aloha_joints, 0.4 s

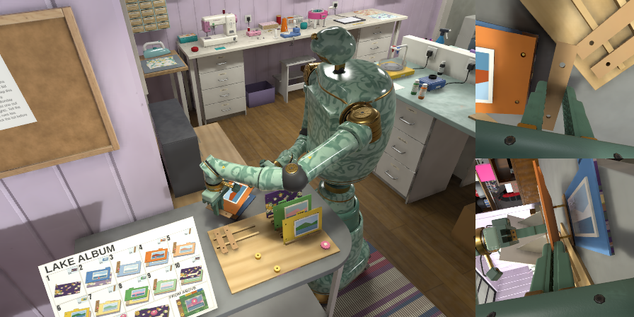R joints 7 1 -53 102 -38 -38 -36, 437 106 65, 86 47 -18, -12 -15 -98, 1. L joints 80 29 -81 66 109 -103 28, 587 223 69, 0 0 -100, 65 76 0, 21. Torso joints 341. Base. Camera 566 1094 936, -7 -81 -59, -99 13 -7
[1.402, 0.509, -1.407, 1.147, 1.896, -1.797, 0.486, 0.19, 0.131, 0.009, -0.923, 1.777, -0.661, -0.666, -0.627, 0.01, 0.341, 0.000, 0.000, 0.000]

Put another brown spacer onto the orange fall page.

[1.402, 0.509, -1.407, 1.147, 1.896, -1.797, 0.485, 0.00, 0.121, 0.006, -0.915, 1.746, -0.710, -0.631, -0.600, 0.00, 0.342, 0.000, 0.000, 0.001]
